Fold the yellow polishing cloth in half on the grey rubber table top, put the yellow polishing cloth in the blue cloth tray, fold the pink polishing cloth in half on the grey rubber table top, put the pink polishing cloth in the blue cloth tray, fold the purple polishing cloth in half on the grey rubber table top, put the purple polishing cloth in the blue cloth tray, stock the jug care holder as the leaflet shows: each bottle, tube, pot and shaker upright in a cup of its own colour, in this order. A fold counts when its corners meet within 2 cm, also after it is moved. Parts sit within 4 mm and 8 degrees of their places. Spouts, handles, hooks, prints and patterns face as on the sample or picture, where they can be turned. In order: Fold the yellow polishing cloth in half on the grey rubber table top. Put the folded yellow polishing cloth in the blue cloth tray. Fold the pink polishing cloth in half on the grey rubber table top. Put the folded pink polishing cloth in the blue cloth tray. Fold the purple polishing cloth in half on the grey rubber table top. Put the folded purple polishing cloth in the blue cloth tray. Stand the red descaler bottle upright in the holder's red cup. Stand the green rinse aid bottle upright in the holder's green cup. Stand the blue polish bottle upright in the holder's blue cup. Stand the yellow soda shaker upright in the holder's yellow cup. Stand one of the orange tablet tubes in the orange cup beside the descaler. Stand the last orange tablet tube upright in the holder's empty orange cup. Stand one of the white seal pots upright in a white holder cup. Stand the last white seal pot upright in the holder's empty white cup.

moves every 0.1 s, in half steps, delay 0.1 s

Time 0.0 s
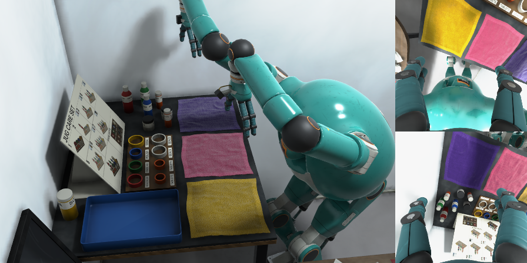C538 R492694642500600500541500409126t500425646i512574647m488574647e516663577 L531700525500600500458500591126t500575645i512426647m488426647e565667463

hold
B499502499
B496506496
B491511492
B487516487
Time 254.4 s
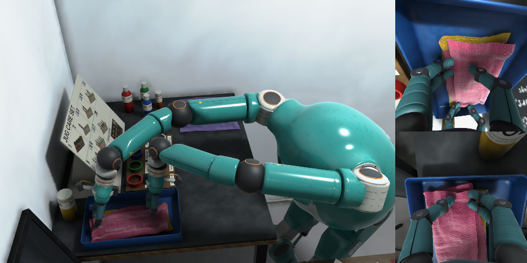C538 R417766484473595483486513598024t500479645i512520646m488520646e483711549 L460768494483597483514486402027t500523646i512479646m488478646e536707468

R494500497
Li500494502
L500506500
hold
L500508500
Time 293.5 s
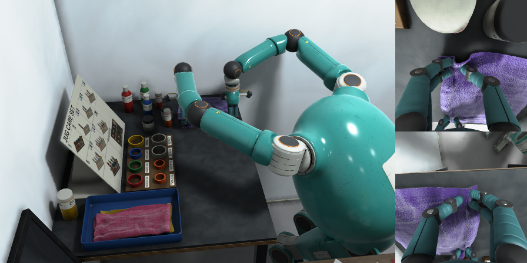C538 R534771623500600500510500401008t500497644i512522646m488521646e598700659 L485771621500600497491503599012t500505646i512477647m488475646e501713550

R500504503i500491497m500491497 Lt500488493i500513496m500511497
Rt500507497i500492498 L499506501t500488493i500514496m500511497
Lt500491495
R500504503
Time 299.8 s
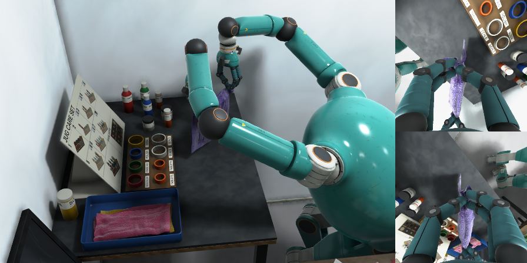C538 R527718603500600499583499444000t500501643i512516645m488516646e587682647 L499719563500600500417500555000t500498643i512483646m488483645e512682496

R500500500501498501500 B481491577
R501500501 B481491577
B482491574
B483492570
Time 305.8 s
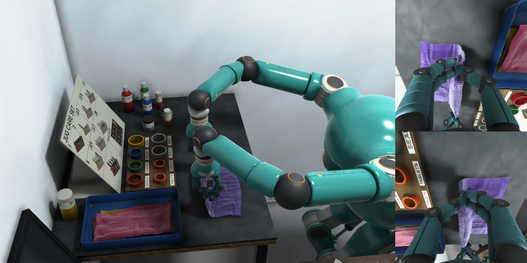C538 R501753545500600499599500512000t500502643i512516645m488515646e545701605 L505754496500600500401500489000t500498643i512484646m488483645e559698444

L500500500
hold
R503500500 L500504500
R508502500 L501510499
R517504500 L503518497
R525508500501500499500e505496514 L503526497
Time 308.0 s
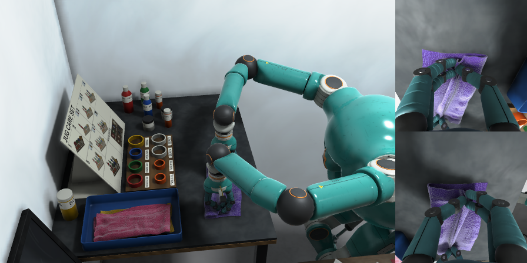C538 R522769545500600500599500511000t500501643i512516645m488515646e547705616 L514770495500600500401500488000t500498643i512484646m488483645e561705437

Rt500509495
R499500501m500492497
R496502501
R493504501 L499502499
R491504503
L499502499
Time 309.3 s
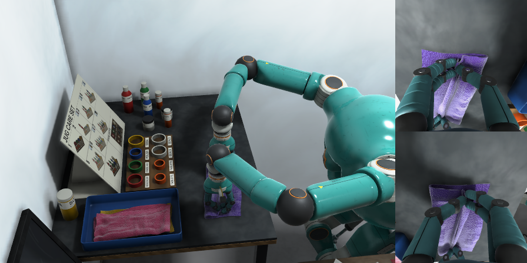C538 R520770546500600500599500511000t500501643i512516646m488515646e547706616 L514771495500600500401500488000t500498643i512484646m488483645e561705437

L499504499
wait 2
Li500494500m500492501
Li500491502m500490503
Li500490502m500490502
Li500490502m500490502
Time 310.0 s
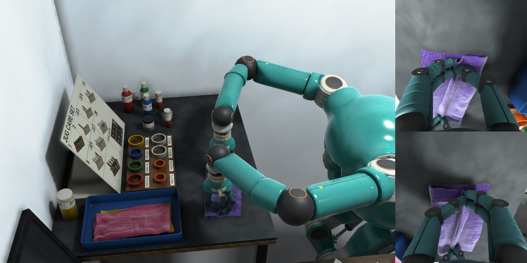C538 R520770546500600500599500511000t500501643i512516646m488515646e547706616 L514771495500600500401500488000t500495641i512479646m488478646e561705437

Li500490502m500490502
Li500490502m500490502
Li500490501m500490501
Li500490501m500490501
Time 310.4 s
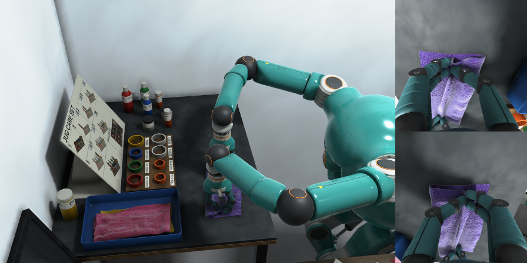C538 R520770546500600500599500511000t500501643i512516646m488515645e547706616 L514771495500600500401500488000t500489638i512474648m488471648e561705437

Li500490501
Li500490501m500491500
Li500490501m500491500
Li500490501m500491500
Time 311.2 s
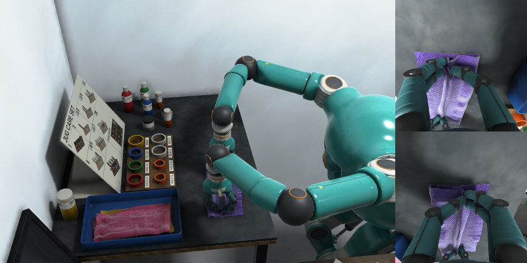C538 R520770546500600500599500511000t500501643i512516646m488515645e547706616 L514771495500600500401500488010t500489638i512465648m488460648e561705437

Li500490500m500491499
Li500490500
Li500490500
Li500490500
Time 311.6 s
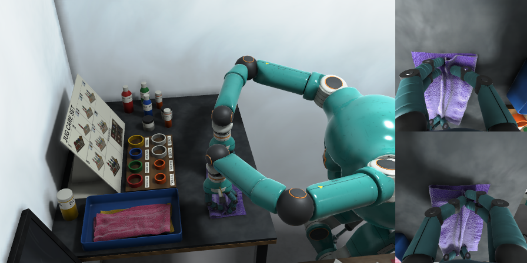C538 R520770546500600500599500511000t500501643i512516646m488515645e547706616 L514771495500600500401500488016t500489638i512459647m488452647e561705437

Li500490499
hold
hold
Li500495500
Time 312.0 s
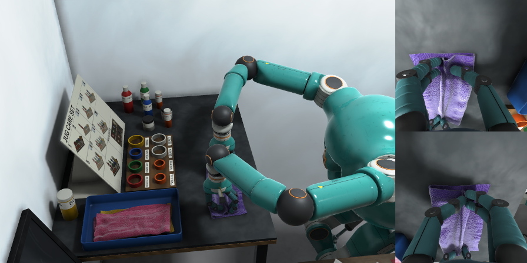C538 R520770546500600500599500511000t500501643i512516646m488515645e547706616 L514771495500600500401500488020t500489638i512453647m488451647e561705437

hold
hold
Lt500502500i500502500m500502500
Lt500506501i500510500m500511500
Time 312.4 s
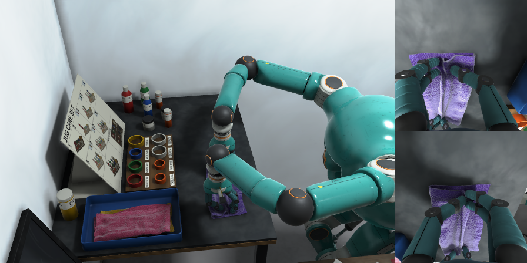C538 R520770546500600500599500511000t500501643i512516646m488515645e547706616 L514771495500600500401500488021t500489638i512452647m488451647e561705437

Lt500507501i500510500
Lt500507502i500510500m500510500
Lt500509503i500509500m500509500
Lt500509503i500508500m500508500
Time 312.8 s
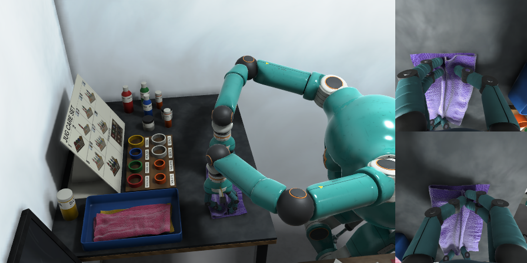C538 R520770546500600500599500511000t500501643i512516646m488515645e547706616 L515771495501600500401501488020t500496640i512459647m488459647e561705437

Lt500509503i500507500m500507500
Lt500509503i500506500
Lt500509502
Lt500509502
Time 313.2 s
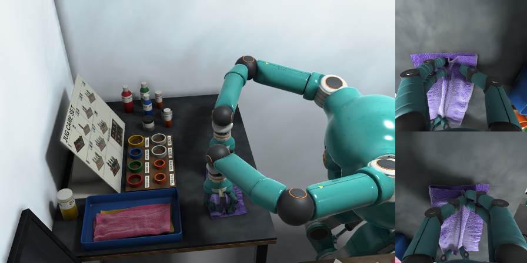C538 R520770546500600500599500511000t500501643i512516646m488515645e547706616 L515771495501600500401501488027t500507643i512463647m488463647e561705437

Lt500509502
Lt500509502
Lt500507501
hold
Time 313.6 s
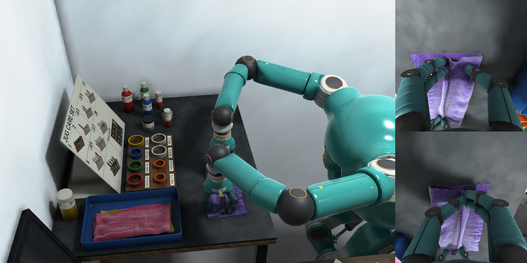C538 R520770546500600500599500511000t500501643i512516646m488515645e547706616 L515771495501600500401501488036t500517645i512464647m488465647e561705437

hold
L496496501
L497490500
L499484501500502503500
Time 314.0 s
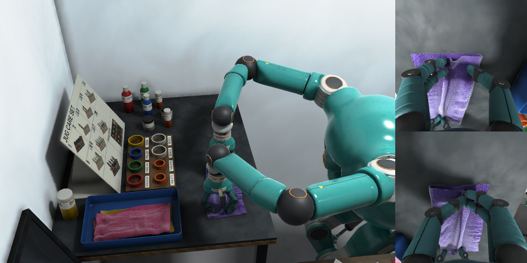C538 R520770546500600500599500511000t500501643i512516646m488515645e547706616 L514770495500600500401500488037t500520645i512466647m488466647e561705437

L500484503t500501500
L499490501
hold
L500500500
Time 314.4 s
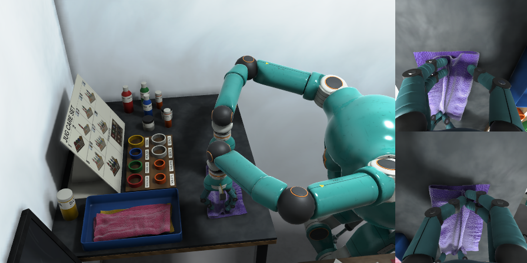C538 R520770546500600500599500511000t500501643i512516646m488515645e547706616 L514768495499600500401499489037t500520645i512467647m488467647e561704437

hold
hold
R500500500
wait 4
L503500500t500502500i500506500m500506500
L508500500i500512500m500512500
L513500502t500501500i500501500m500501500
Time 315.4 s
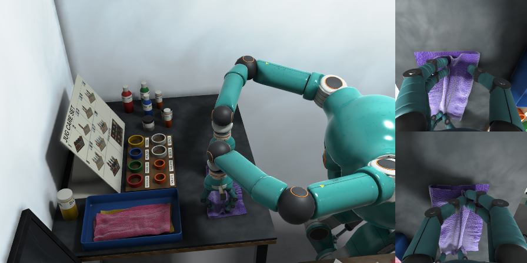C538 R520770546500600500599500511000t500501643i512516646m488515645e547706616 L515768495499600500401499489035t500521645i512469647m488469647e561704437

L514500500t500495498i500501499m500501499
L514498500t500500501i500504500m500504500
L514498500t500497499i500505499m500505499
L513500502t500494498i500508499m500508499
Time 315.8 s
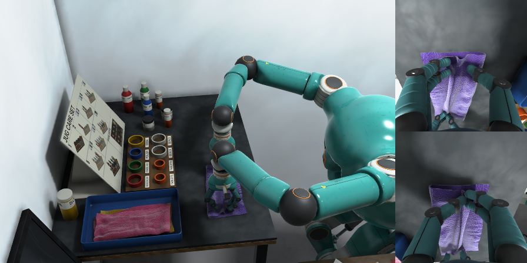C538 R520770546500600500599500511000t500501643i512516646m488515645e547706616 L518767495499600500401499489029t500520645i512474646m488474646e562703435

L510500502t500502500i500502500m500502500
Lt500499500i500501500m500501500
L501500499t500505502i500501501m500501501
Lt500503501
hold
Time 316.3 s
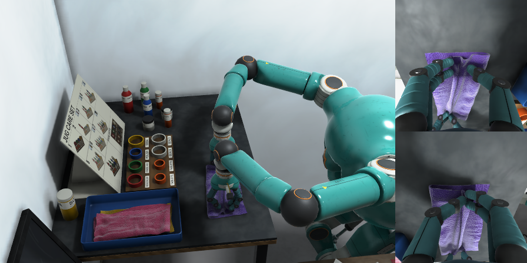C538 R520770546500600500599500511000t500501643i512516646m488515645e547706616 L520767496499600500401499489025t500521645i512479647m488479647e563703434

hold
L497502494499498501500
L495502486499498504500
L492500483498500507500
L493500484500500508500
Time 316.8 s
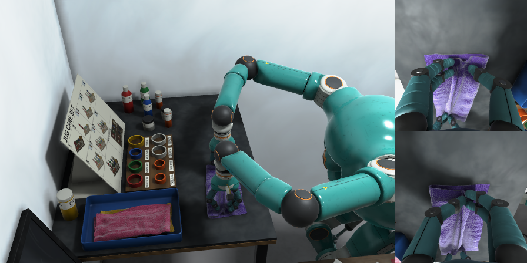C538 R520770546500600500599500512000t500501643i512516646m488515645e547706616 L519767493497600499401497488026t500522645i512479647m488479647e564703433

L496502490500500508500
L497506491500500508500
L499512496
L500516500
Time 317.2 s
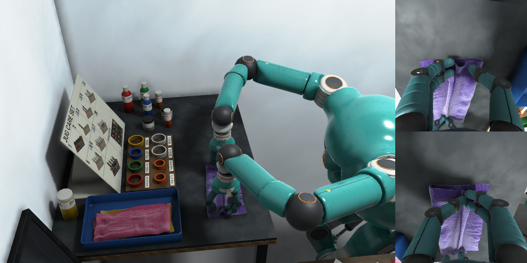C538 R520770546500600500599500512000t500501643i512516646m488515645e547706616 L518768491491600499401491488026t500522645i512479647m488479647e565703430

L500510500
hold
Lm500499500
hold
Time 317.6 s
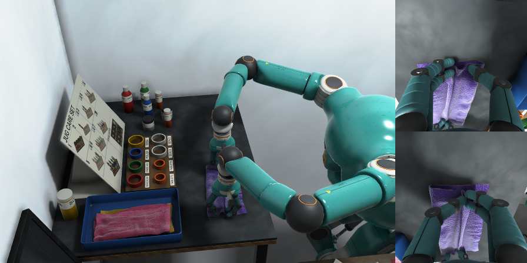C538 R520770546500600500599500511000t500501643i512516646m488515645e547706616 L518770491491600499401491488025t500522645i512479647m488479646e565704430

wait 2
Lm500499501
hold
Lm500499501
L504502501
L507502502
L508502500
L510502499
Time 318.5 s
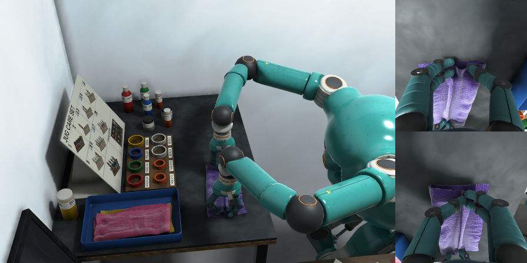C538 R520770546500600500599500512000t500501643i512516646m488515645e547706616 L519770491491600499401491488025t500522645i512479647m488480647e565704430

L510502499m500499500
L508502500
L508502500m500498500
L510502499
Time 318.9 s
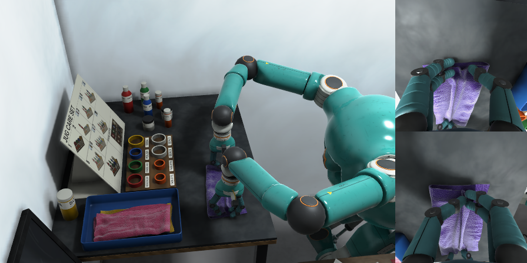C538 R520770546500600500599500512000t500501643i512516646m488515645e547706616 L521770491491600499401491488025t500522645i512479647m488481646e566704429

L510502499m500497501
L508502500m500496501
hold
Lm500495501
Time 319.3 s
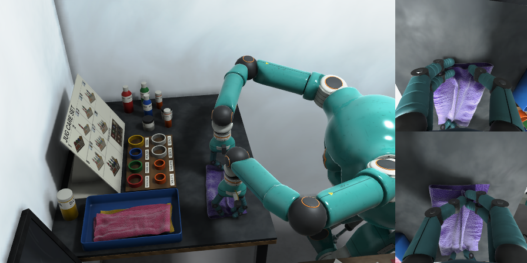C538 R520770546500600500599500511000t500501643i512516646m488515645e547706616 L523771491491600499401491488025t500522645i512479647m488480646e566704428

hold
Lm500495502
Lm500495502
L503502500
L508502500
L510502499m500494502
L510500499
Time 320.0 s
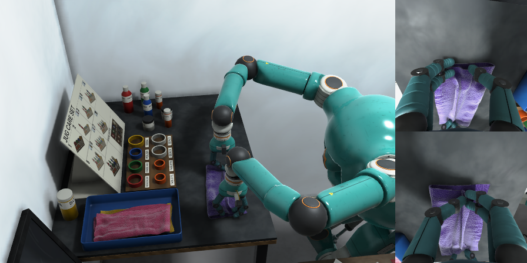C538 R520770546500600500599500511000t500501643i512516646m488515645e547706616 L524770491491600499401491488025t500522645i512479647m488481646e567703427

L511502500m500493502
L511502500
L510502499
L510502499
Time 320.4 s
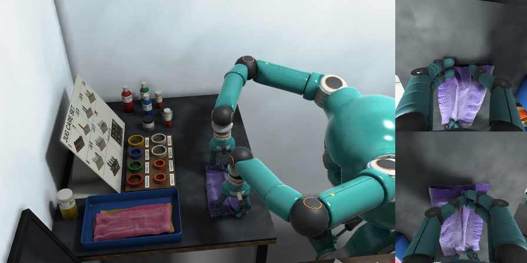C538 R520770546500600500599500511000t500501643i512516646m488515645e547706616 L526770491491600499401491488025t500522645i512479647m488480647e567703427

L511502500
L511502500m500493502
L510502499
L510502499m500492502
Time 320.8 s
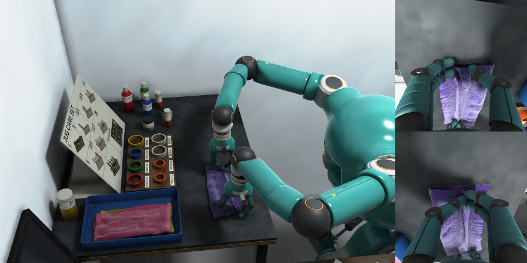C538 R520770546500600500599500511000t500501643i512516646m488515645e547706616 L528770491491600499401491488025t500522645i512479647m488480647e568703426

L510500499
L510502499
L508502500m500493501
hold
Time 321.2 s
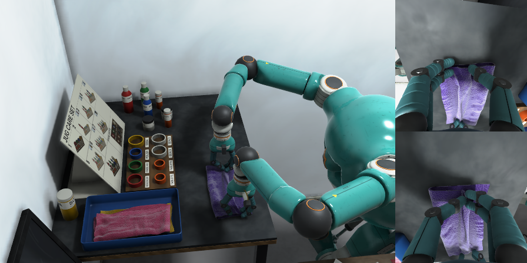C538 R520770546500600500599500511000t500501643i512516646m488515645e547706616 L530770491491600499401491488026t500522645i512479647m488479647e569703425

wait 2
Lm500495501
hold
Rt500505497i500494498m500494498 L500500500m500496501
Rt500493500i500498499m500499499 L500498500
Rt500481503i500503501m500504501 L500496500m500497501
R500500500t500478502i500505501m500506501 L500494500499500501500
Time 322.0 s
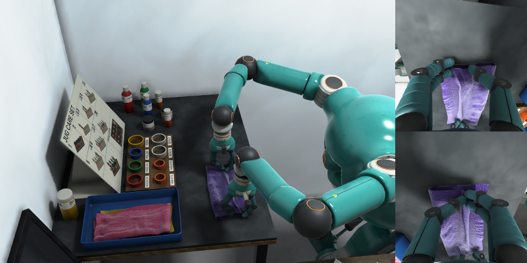C538 R520770546500600500599500511000t500500643i512515645m488515645e547706616 L530770491491600499401491488027t500522645i512479647m488477647e569703425

Rt500480502i500507502m500507502 L500494500m500499501
R500498500t500491501i500506501 L499492501m500502500
Ri500503500m500502500 L499492501m500504499
Ri500501500 L500494500
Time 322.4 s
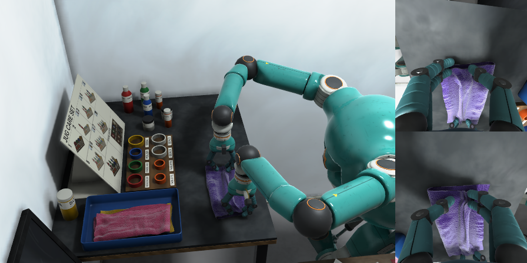C538 R520770546500600500599500512026t500478645i512520647m488520647e547706616 L530769491491600499401490488028t500522645i512479647m488475648e569702425

Ri500499500
hold
hold
R500490500 L497494503
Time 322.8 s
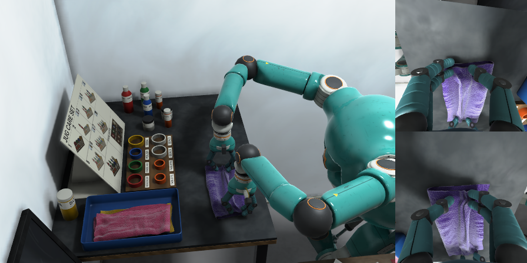C538 R520770546500600500599500512026t500478646i512521647m488521646e547706616 L530768491490600499401490488026t500522645i512479647m488478647e569702425

R500482500 L496488504501500499500
R500480500499500501500 L494486508
R500482500499500504500 L493488510
R499484501498500507500 L490492515
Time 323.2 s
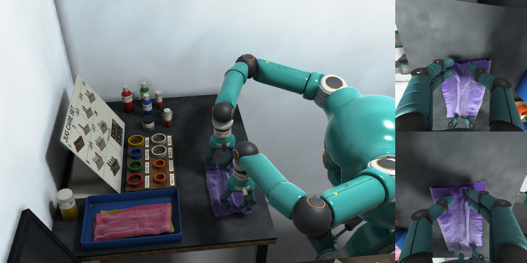C538 R520766546499600499599501512026t500478646i512521647m488521646e547704616 L529765493491600499401491488026t500522645i512479647m488478647e568701426

R499488501500500508500 L488494520
R496494501500502508500 L490496521500500497500
R496496501498502507500 L491498517
L494500511
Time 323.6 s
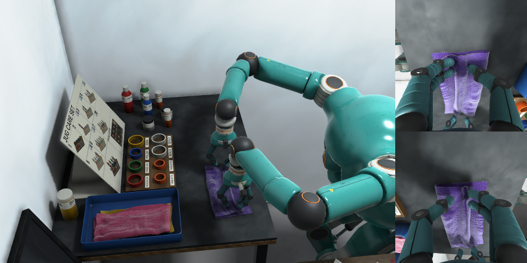C538 R520764546493600499599507511026t500478646i512521647m488521646e548703617 L527764496492600499401492488026t500522645i512479647m488478647e566701430

R500500500
hold
hold
R500500506 L500500494
R498502510501498501500 L500500489
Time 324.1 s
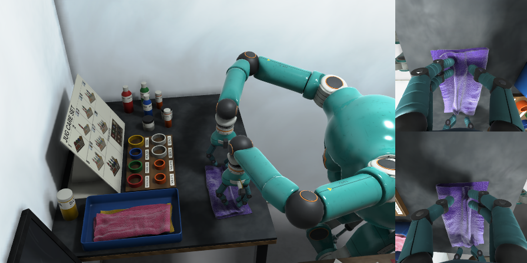C538 R519764546492600498599508511026t500478646i512521647m488521646e548703618 L526764497492600499401492488026t500522645i512479647m488478647e565701431

R497502514 L502502484499500501500
R498504516 L502504482
R498506516501500501500 L502508482500500503500
R497508511500500503500 L500508486
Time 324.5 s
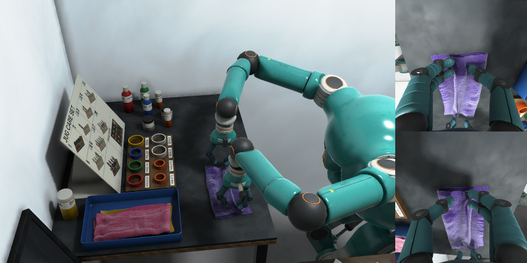C538 R519764549492600499599508512026t500478646i512521647m488521646e549703620 L527765494492600499401492488026t500522645i512479647m488478647e566701429

R498510507 L500510492
R500510506 L501510496
R500512503 L501514499499502501500
R500514500 L500514500
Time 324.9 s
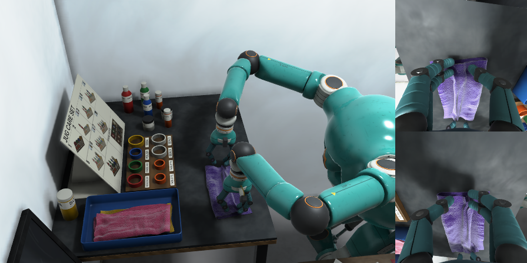C538 R519766551490600499599510512026t500478646i512521647m488521646e549704622 L527767492491600499401491488026t500522645i512479647m488478647e568702427

R500514497 L500512500500500500500
R500512500 L500510500
hold
hold
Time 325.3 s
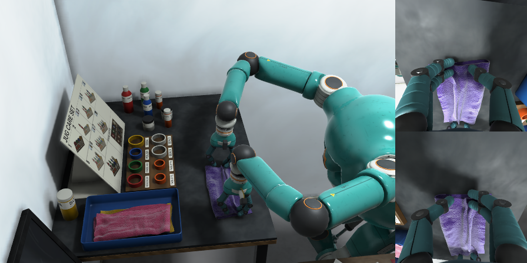C538 R519769551490600499599510512026t500478646i512521647m488521646e549705622 L527770492490600499401490489026t500522645i512479647m488478647e567703427

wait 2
L500502500
R500502500
L500502500
R501502501 L500502500
R504502501 L503504497
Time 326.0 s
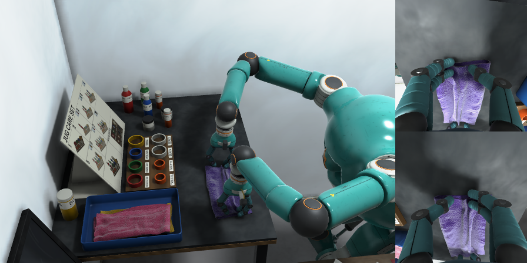C538 R519769551490600499599510512026t500478646i512521647m488521646e549705622 L527770492490600499401490489026t500522645i512479647m488479647e567704427

R507502504 L506504497m500501500
R507502504m500500501 L506502497
R508502503m500500501 L507502496
R508502503 L506502494m500498501
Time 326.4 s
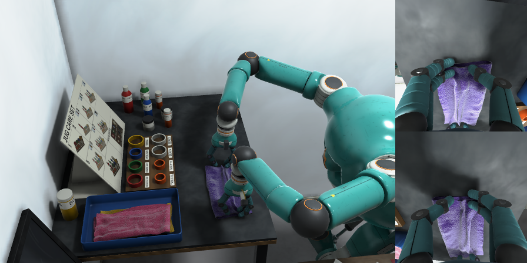C538 R520770552490600499599510512026t500478646i512521647m488520646e550705623 L528770491490600499401490489025t500522645i512479647m488481646e568704426

R508502506 L504500496m500497501
R508502506 L506500497m500496501
R508502506m500503501 L507502496
R510500504 L507502496m500495501
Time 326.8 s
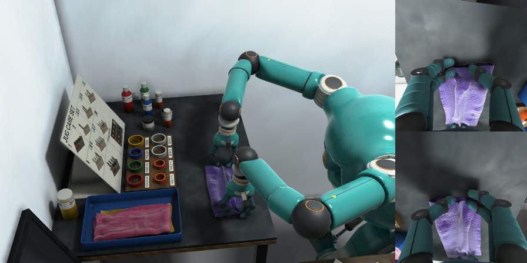C538 R522770552490600499599510512025t500478646i512521647m488518646e550705624 L529770491490600499401490489024t500522645i512479647m488481646e568704425

R508500503m500504501 L506502497
R507502504m500505501 L506500497m500494502
R506502503 L504500496
Rm500505502 Lm500494502
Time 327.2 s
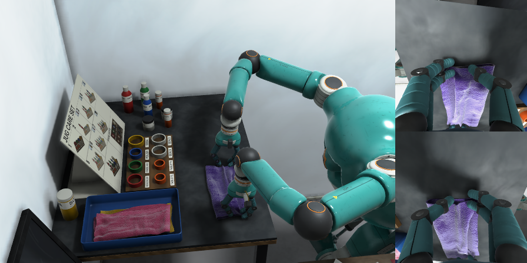C538 R523770553490600499599510511025t500478646i512521647m488518646e551705625 L530770490490600499401490489025t500522645i512479647m488481646e569704424

Rm500506502
hold
Lm500494501
R503502503m500507502 L503502500
R506502503 L506502500
R508502503 L507502499
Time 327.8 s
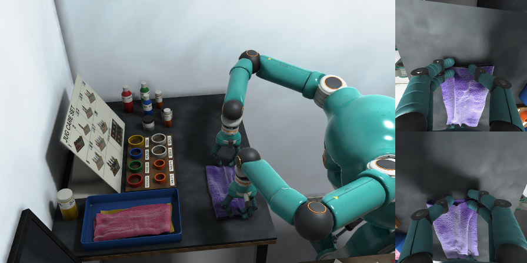C538 R524770554490600499599510512025t500478646i512521647m488519646e551705626 L531770490490600499401490489025t500522645i512479647m488480646e569704424

R508502503 L509502497
R507502504m500508502 L509500497m500494502
R507502504 L507500499
R508502503 L507502499
